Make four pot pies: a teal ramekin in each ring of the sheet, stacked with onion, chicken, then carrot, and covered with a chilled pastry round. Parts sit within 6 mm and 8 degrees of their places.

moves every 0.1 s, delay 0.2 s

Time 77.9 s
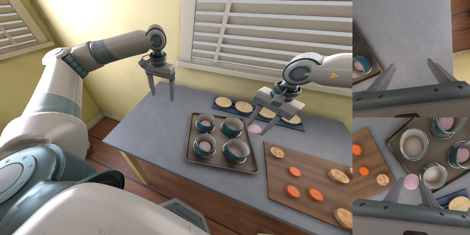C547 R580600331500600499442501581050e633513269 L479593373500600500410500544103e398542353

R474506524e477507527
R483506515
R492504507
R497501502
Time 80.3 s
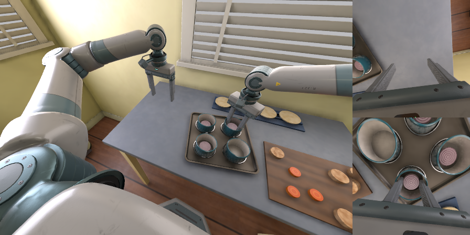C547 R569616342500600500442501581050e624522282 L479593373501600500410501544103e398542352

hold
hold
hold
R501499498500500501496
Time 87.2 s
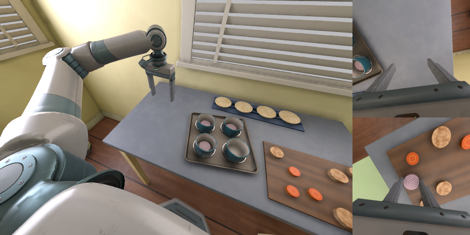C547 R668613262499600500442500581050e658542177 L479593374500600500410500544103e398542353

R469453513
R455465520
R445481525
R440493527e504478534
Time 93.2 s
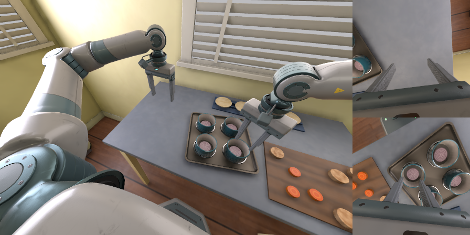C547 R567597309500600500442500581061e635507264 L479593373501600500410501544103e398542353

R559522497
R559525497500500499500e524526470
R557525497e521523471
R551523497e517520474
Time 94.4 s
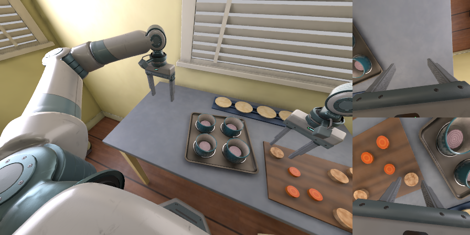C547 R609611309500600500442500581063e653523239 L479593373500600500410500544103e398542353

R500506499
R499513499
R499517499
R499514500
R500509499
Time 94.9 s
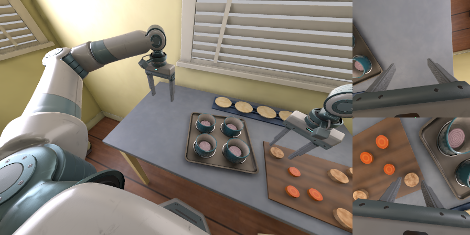C547 R608613309500600500442500581063e653525240 L479593373500600500410500544103e398542353

R500505499
R500502499
hold
hold
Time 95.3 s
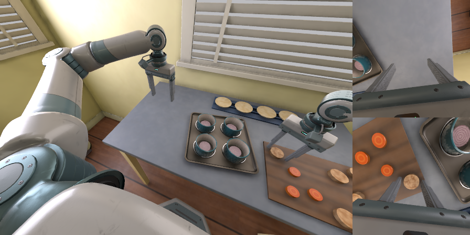C547 R608617309500600500442500581063e654526240 L479593373500600500410500544103e398542353

R500499499500500500484
hold
hold
hold
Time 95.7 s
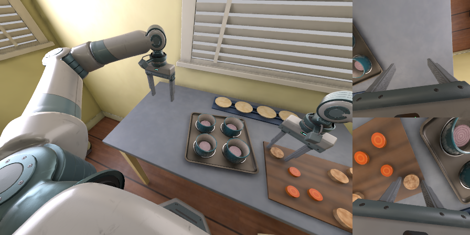C547 R608617309500600500442500581049e654526240 L479593373500600500410500544103e398542353

R500493499
R499483499
R497468501
R494454502e494476499
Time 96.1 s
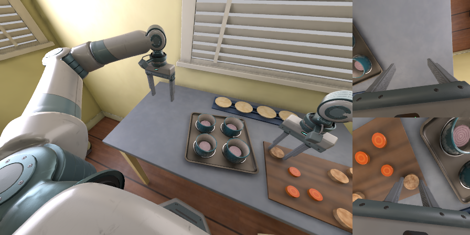C547 R608615309500600500442500581048e654525240 L479593373500600500410500544103e398542353

R484450508e489471508
R470453516
R456467523
R446483529
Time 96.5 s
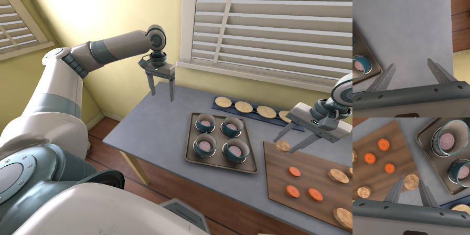C547 R604600311500600500442500581048e650516242 L479593373500600500410500544103e398542353

R442496531e468489555
R440503532e464492557
R439505532e461495556
R439505532e460499554
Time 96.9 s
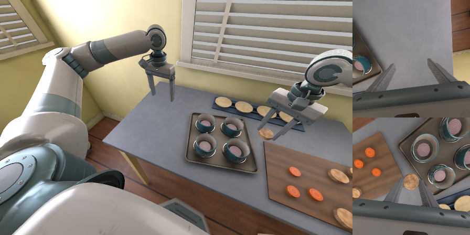C547 R587596320500600499442501581048e643512254 L479593373500600500410500544103e398542353

R440505532e457501552
R440504532e455502549
R440505532e452504547
R440504532
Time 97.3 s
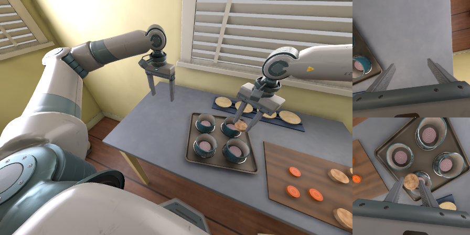C547 R564598333500600499442501581048e625510277 L479593373500600500410500544103e398542352

R444505531
R450506527
R461507521
R473507514
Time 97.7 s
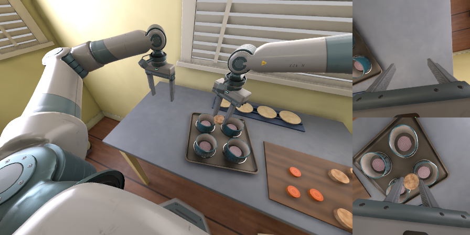C547 R544600343500600499442501581048e608512291 L479593373501600500410500544103e398542352

R484505507
R493503503
hold
R500499499501499500500
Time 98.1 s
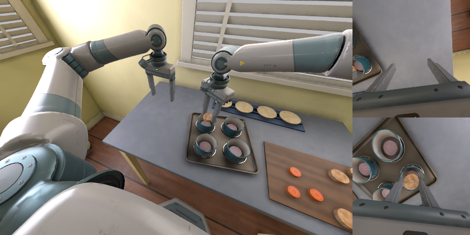C547 R536602347500600499442501581048e601515296 L479593373501600500410500544103e398542352

hold
hold
R501505499
R501511499
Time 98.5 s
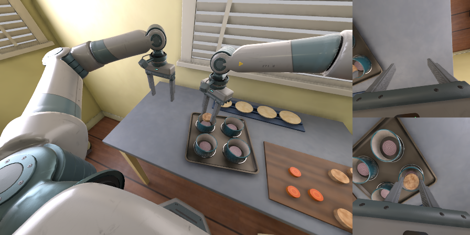C547 R536602348500600500441500581048e601515296 L479593373501600500410500544103e398542352

R501518499e498509504
R500520499
R500519498
R500516498
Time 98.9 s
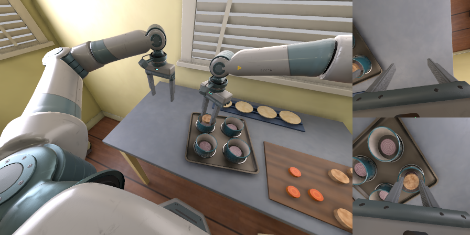C547 R536607348500600500441500581048e601517296 L479593373501600500410500544103e398542352

R501511499
R501506499
hold
R500500498500500500505
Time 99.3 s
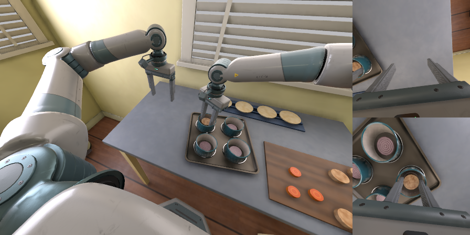C547 R536612348500600500441500581048e601519297 L479593373501600500410501544103e398542352

hold
hold
hold
R501499499500500500497
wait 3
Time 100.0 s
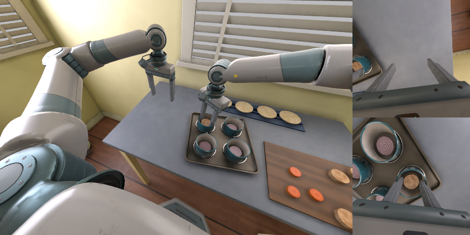C547 R537612348500600500441500581053e601520297 L479593373501600500410501544103e398542352

hold
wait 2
R500488499
R500476498
R502460497
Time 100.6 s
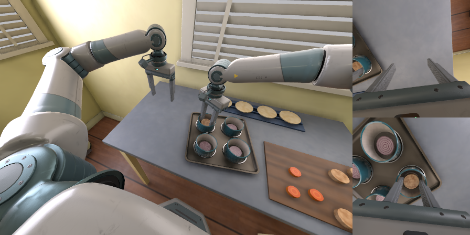C547 R537612348500600500441500581050e601519297 L479593373501600500410501544103e398542352

R506451493
R516451483
R527458472500500500512e527472472
R537475462
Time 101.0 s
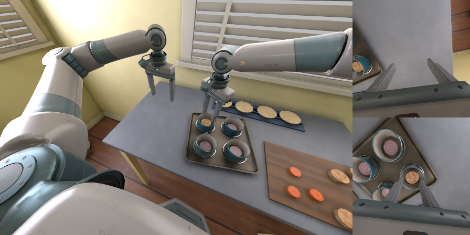C547 R538597346500600500441500581050e603511293 L479593373501600500410501544103e399542352

R543491455
R546503452
R547507452
R547509452e545504458
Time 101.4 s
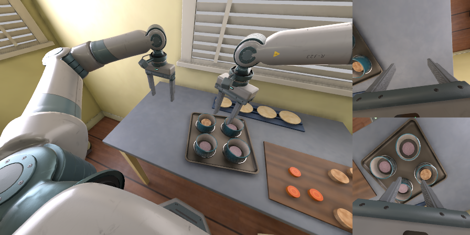C547 R552592332500600500441500581062e618506281 L479593373501600500410501544103e398542353

R546509452e543504455
R546509452e543507452
R546509452e541510450
R547510452e539512447
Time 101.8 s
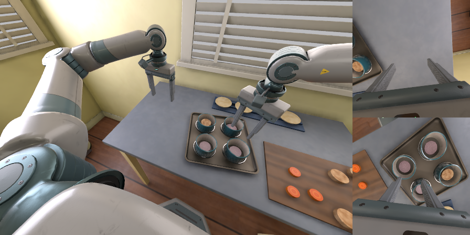C547 R568595317500600501441499581062e634507265 L479593373501600500410501544103e398542352

R547510452e537514444
R547509451e534516441
R546509452e532518438
R546509452e528519436
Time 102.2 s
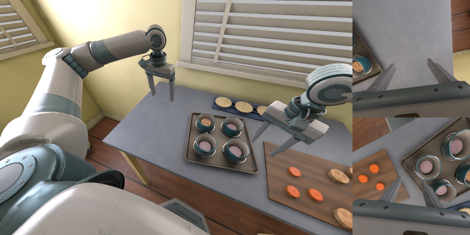C547 R585599301500600501441499581062e647512246 L479593373501600500410501544103e398542353

R546510452e525522433
R546509452e521524430
R546509452e516525429
R546509452
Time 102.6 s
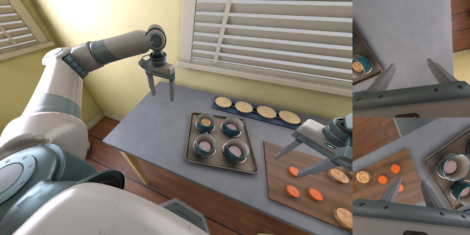C547 R601602285500600500441500581062e657519222 L479593373501600500410501544103e398542353

R546509452
R546510452
R545510453
R541510458
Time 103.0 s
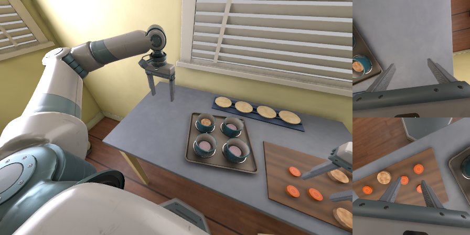C547 R617605269500600500441499581062e660530195 L479593374501600500410501544103e398542353

R535509464
R525509474
R516508483
R508505491
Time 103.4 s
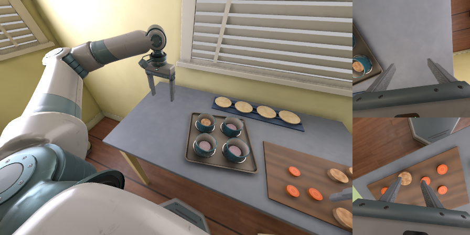C547 R630609256499600500441499581062e658542176 L479593374500600500410500544103e398542353

R503502496
hold
hold
hold
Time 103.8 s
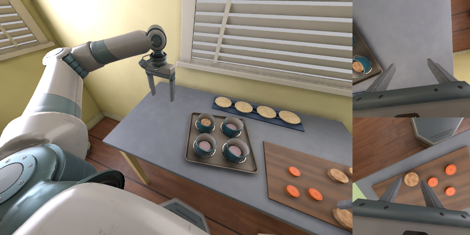C547 R632611254500600500441500581062e657544173 L479593374500600500410500544103e398542353

hold
R499499500
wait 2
R498506500
R498512500
R498516500
R499514500
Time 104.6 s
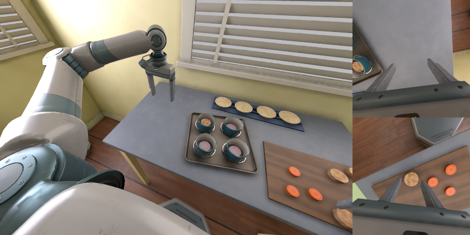C547 R632612254500600500441500581062e657544173 L479593374500600500410500544103e398542353

R499509500
R500505499
hold
hold
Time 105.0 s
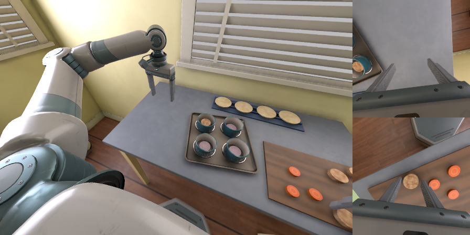C547 R632617255500600500441500581062e657544174 L479593374500600500410500544103e398542353

R499500500
R499500500501500500485
hold
R499499499
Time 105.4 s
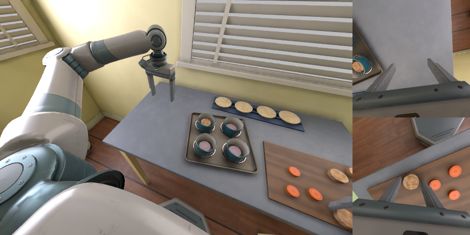C547 R632617255500600500441500581062e657544174 L479593374500600500410500544103e398542353

hold
R499493499
R499482499
R497467500
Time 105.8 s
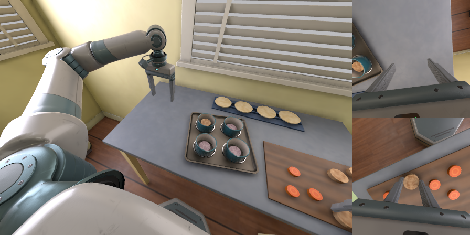C547 R632617255500600500441500581049e657545173 L479593374500600500410500544103e398542353

R494454502e501485508
R484449509e504476520
R471453518e506464535
R457466526
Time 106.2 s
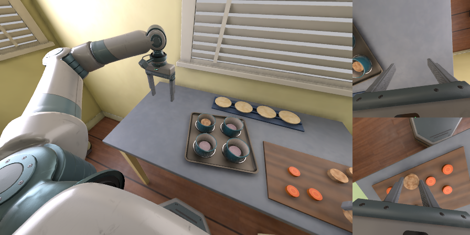C547 R631606255500600501441499581049e657543173 L479593374500600500410500544103e398542353

R447482531
R442494534
R440501535e499463576
R440503536500500501500e493464581
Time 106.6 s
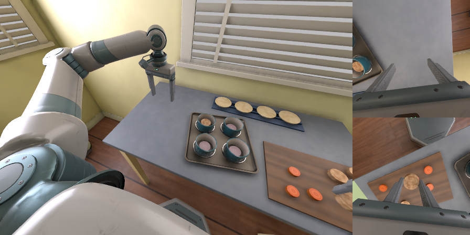C547 R614595265501600500441500581049e659527194 L479593374500600500410500544103e398542353

R439504536e487467584
R439504536e481471585
R439504536e476475583
R439504537e471479581
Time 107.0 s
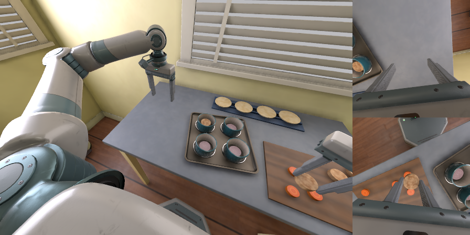C547 R594596278501600500441501581049e655514222 L479593374500600500410500544103e398542353

R439504537e466483579
R439504537e462487576
R440503536e458491572
R440503536e455494567
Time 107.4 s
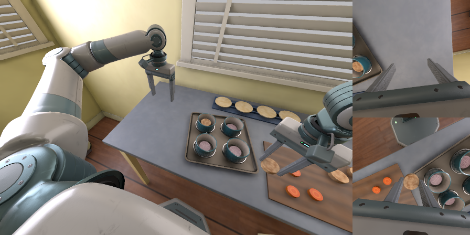C547 R573597290501600500441501581049e643507250 L479593373500600500410500544103e398542353

R440504536e452497563
R440504537e450499559
R440504536e449501554
R444504534e451503547
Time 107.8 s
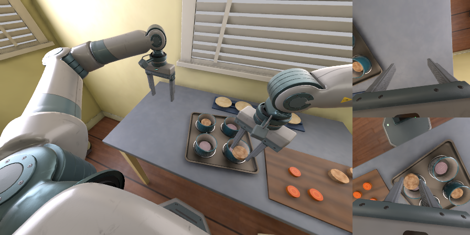C547 R552599302501600500441501581049e626504272 L479593373500600500410500544103e398542353

R450504529
R461505523
R473506516
R485506509
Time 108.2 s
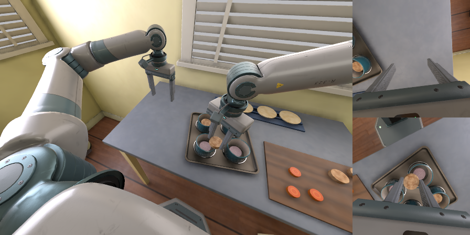C547 R535600313501600499441501581049e610505286 L479593373501600500410500544103e399542352

R493503504
hold
hold
hold
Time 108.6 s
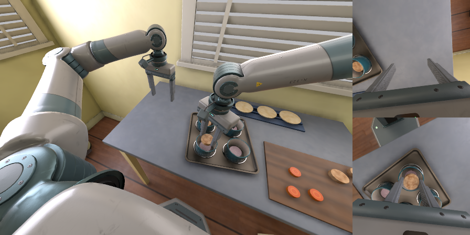C547 R530602315500600500441500581049e606506289 L479593373501600500410500544103e398542353

hold
hold
R501499498
R502499498
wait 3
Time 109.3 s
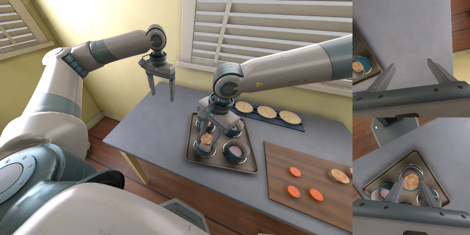C547 R531602315500600500441500581049e606506289 L479593373501600500410501544103e398542353

hold
R500505498
R500512498
R500518498
R500521499
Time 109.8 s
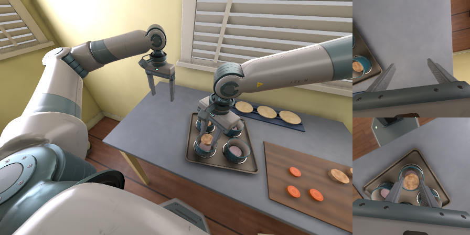C547 R531603315500600500441500581049e606507290 L479593373501600500410501544103e398542353

R501519499e498511506
R501516499
R500511499
R500507498
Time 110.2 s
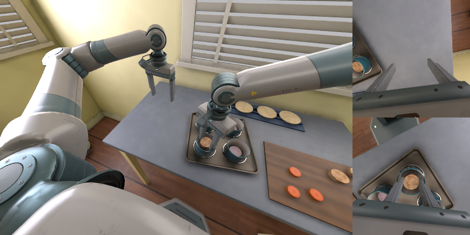C547 R531610315500600500441500581049e606511292 L479593373501600500410501544103e398542352

hold
R501500499500500500505
hold
hold
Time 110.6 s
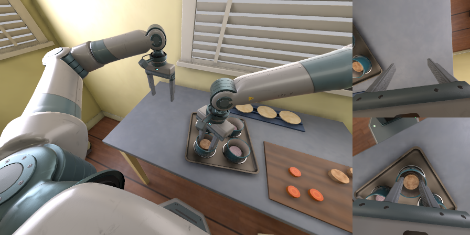C547 R531612315500600500441500581049e605512292 L479593373501600500410501544103e398542352

hold
R500499499500500500497
hold
hold
hold
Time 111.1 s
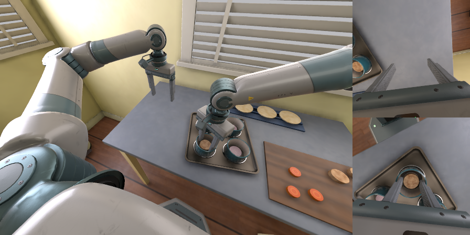C547 R531612315500600500441500581051e605512292 L479593373501600500410501544103e398542353

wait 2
R501488498
R501476498
R504459498
R509451496e511473480
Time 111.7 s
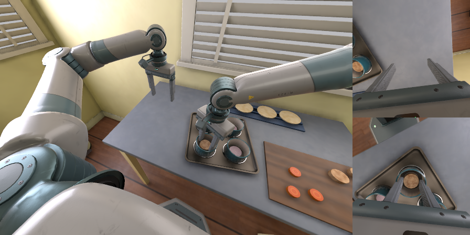C547 R531609315500600500441500581051e606510291 L479593373501600500410501544103e398542352

R524451493e523474471
R539459488500500500512e535481464
R554477484e546495460
R562493482e551506458
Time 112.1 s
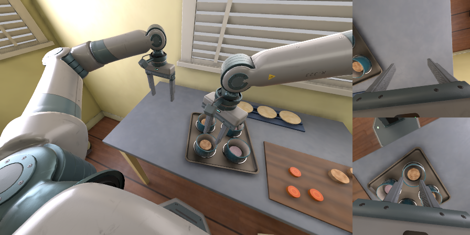C547 R538593314500600500441500581063e613501282 L479593373501600500410501544103e399542353

R565505482e551513457
R566509482e549517455
R566511482e547518452
R566511481e544520450
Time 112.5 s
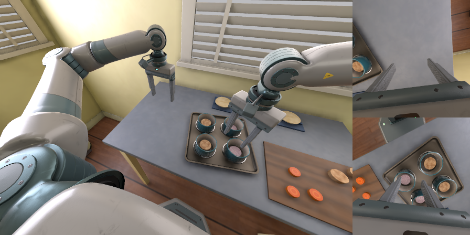C547 R559593309500600500441500581063e630504267 L479593373501600500410501544103e398542353

R565511481e540520448
R566510481e537521446
R566510481e533522446
R566510482e529522446
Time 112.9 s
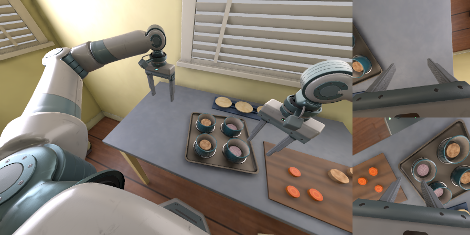C547 R582597303500600500441500581063e645511249 L479593373501600500410501544103e398542353

R565510482e525522447
R565510482e520520449
R566510482
R566510482
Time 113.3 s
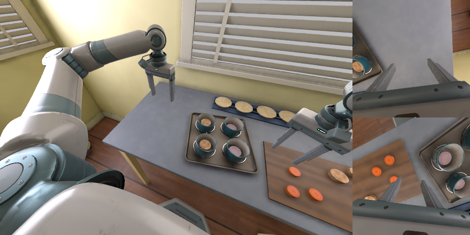C547 R604601297499600500441500581063e655519230 L479593373501600500410501544103e398542353

R566510482
R565510482e508518459
R565510482e505515464
R564510482
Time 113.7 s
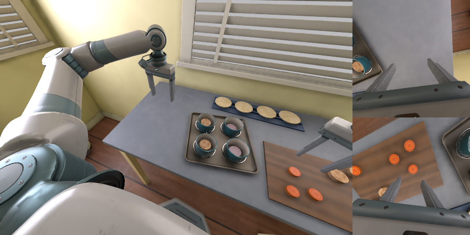C547 R627604292499600500441500581063e659526213 L479593374501600500410500544103e398542353

R558510484
R549510486
R536510490
R524508493
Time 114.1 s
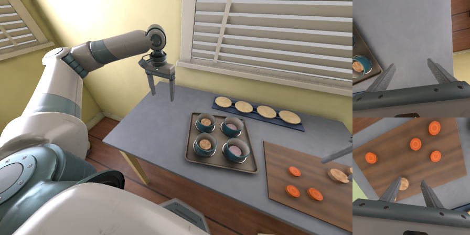C547 R648608287499600500441500581063e660531203 L479592374500600500410500544103e398542353

R512505496
hold
R500500499
hold
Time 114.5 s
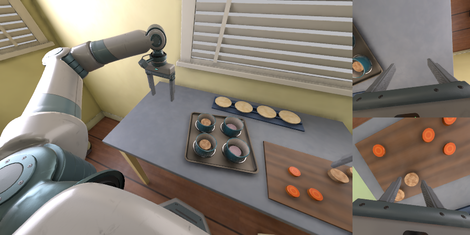C547 R654610285500600500441500581063e661533201 L479592374500600500410500544103e398542353

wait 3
R498498500
hold
hold
R498499500
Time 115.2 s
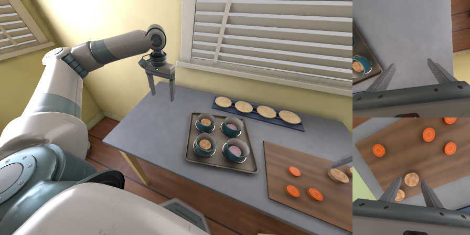C547 R654610285500600500441500581063e661533201 L479592374500600500410500544103e398542353

hold
hold
hold
R500506499
